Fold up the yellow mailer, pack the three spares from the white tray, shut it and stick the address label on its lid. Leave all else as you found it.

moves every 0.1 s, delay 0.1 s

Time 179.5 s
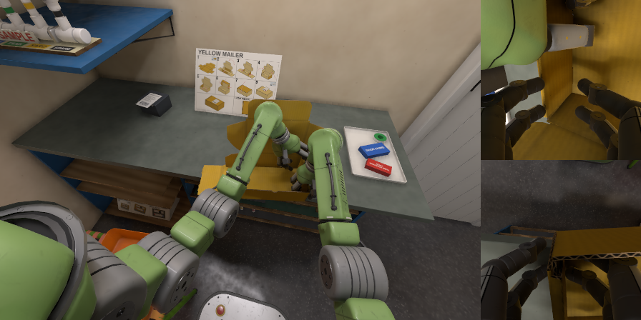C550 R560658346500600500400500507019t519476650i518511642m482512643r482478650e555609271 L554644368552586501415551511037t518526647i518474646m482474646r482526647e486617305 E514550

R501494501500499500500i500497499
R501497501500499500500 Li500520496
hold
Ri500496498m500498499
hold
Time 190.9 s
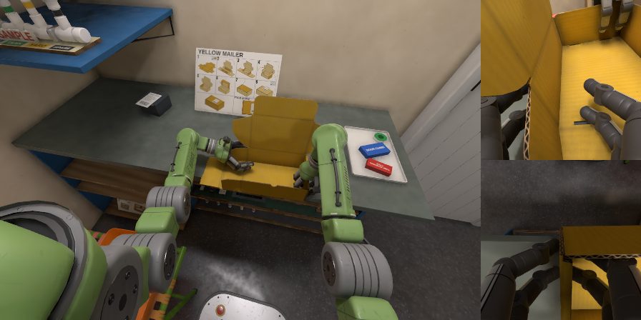C550 R561655346500600500401500516005t519494645i518514645m482513644r482493646e556607271 L511655383594534494486522403050t518533647i518467646m482467647r482532646e455619311 E514550

hold
L500505497506500500500
L499504496510500499500
L499503495512500499500
L499504495511500499500r500502501
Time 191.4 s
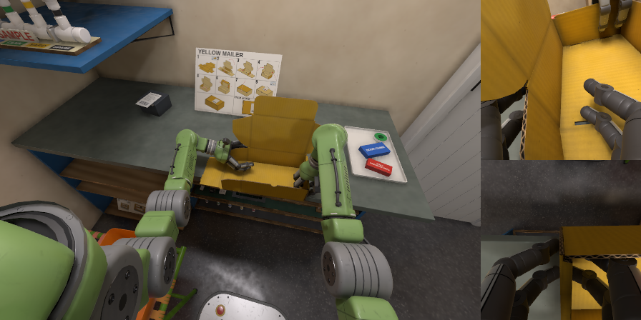C550 R561655346500600500401500516005t519494645i518514645m482513644r482493646e556607271 L511654382594533497486531406050t518533647i518467646m482467647r482532646e455622308 E514550

L500505497508500499500
hold
L500506498i500504500r500502501
hold
Li500510500m500509500
Rt500508496m500483492 Li500511499
Li500510499m500509500
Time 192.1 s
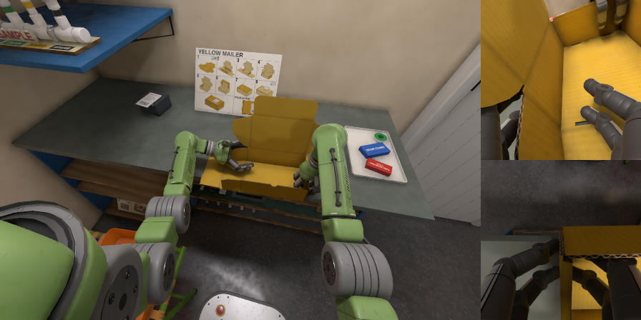C550 R561655346500600500401500516005t519494645i518514645m482513644r482493646e556607271 L511654382595532499487536408052t518533647i518465647m482471647r482533647e455623306 E514550

Li500508499m500508500
hold
hold
hold
hold
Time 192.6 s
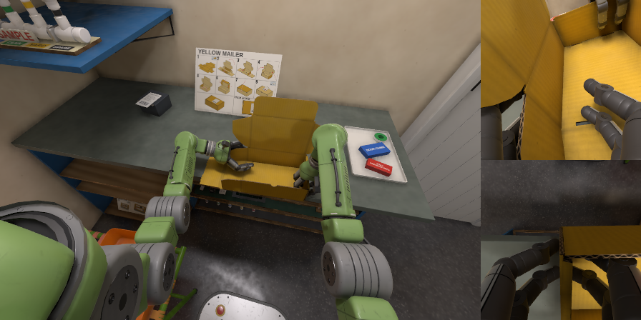C550 R561655346500600500401500516005t519493645i518514645m482513644r482493646e556607271 L511654382595532499487536408051t518533647i518466647m482480647r482533647e455624306 E514550

hold
hold
L500506497504501500500
L500506497506501500500
L500506497
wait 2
L500506497505501499500
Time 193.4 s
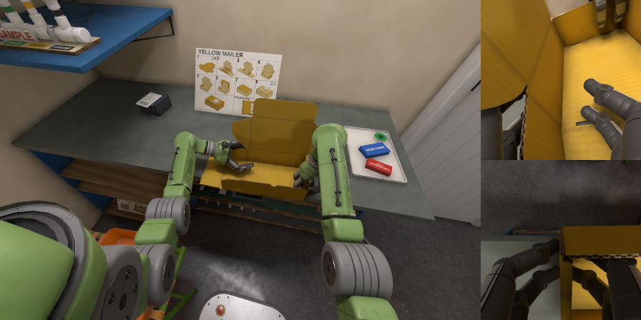C550 R561655346500600500401500516005t519494645i518514645m482513644r482493646e556607271 L511654382595532500487539409050t518533647i518467647m482480647r482533647e455624305 E514550

L500506497507501499500
R501502499 L500506497
R501506498500501501500
R502505499501501507500
R503504498502501514500
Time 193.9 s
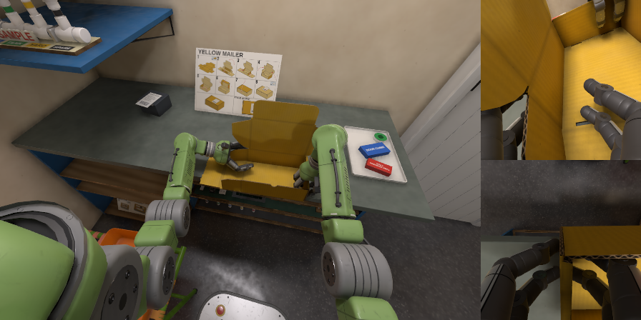C550 R561656346496600501401496516005t519494645i518514645m482513644r482494646e557607271 L511653382595532501487542410050t518533647i518467647m482480647r482533647e455625304 E514550

R504503498503500518500
R504503498503500519500
R503503499503500518500t500507497i500486494m500482491r500517491
R503502499503500516500
R502501499502500510500
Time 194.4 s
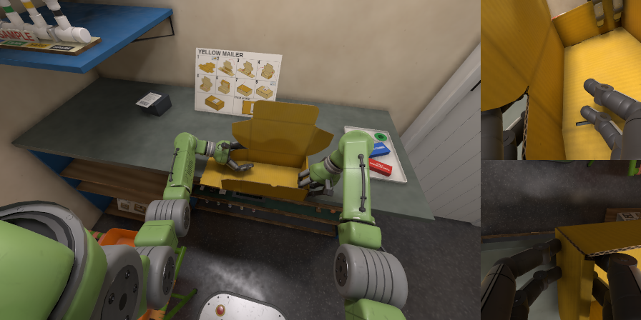C550 R562656346467594505407467516005t519495644i518516646m482516645r482495645e564608269 L511653382595532501487542410050t518533647i518467647m482480647r482533647e455625304 E514550

Rt500505498i500483493r500515493
R498500500499500494500
R497500500497500486500
R497501500497500482500m500478489
R497502500497500482500
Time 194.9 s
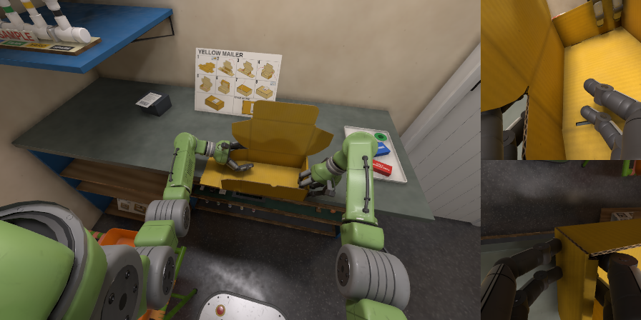C550 R561656346475597504405475516005t519495645i518515646m482515645r482495645e561607269 L511653382595532501487542410050t518533647i518467647m482480647r482533647e455625304 E514550

R497503500496500482500
R497503500496500481500
R497504500497500480500i500486495m500481491
R498505500497500481500
R499505499498500488500
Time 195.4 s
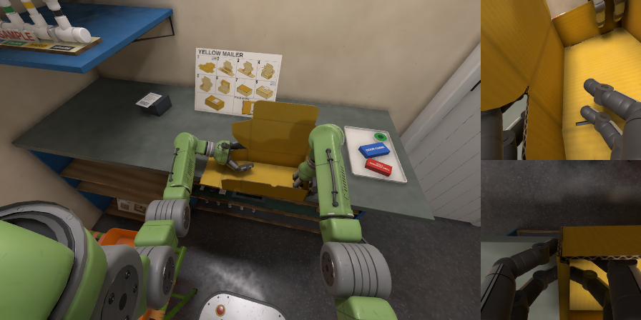C550 R561656346513599498402513517004t519493645i518513644m482513643r482493646e553607272 L511653382595532501487542410050t518533647i518467647m482480647r482533647e455625305 E514550

R501505499499500497500t500508496i500489496m500483493r500518491
R503504499501500509500
R504504498503500518500
R505504498503500521500e516505494 Le500501499
R504503499503500520500
